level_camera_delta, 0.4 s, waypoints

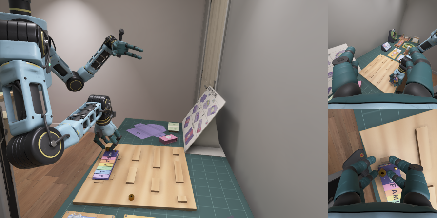R -212 424 808, 8 94 33, 97 0 -24, 27, tips 19 -21 131, 19 22 131, -19 18 129, -19 -18 130. L -170 28 994, 53 16 -83, -83 -8 -55, 112, tips 19 66 131, 19 -66 131, -19 -66 131, -19 66 131. Base. Camera 481, 2 29 96, 100 -7 0

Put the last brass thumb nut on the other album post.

R503484496500504500501t500500500i500500500m500503502r500497501 L500500500 B500500500
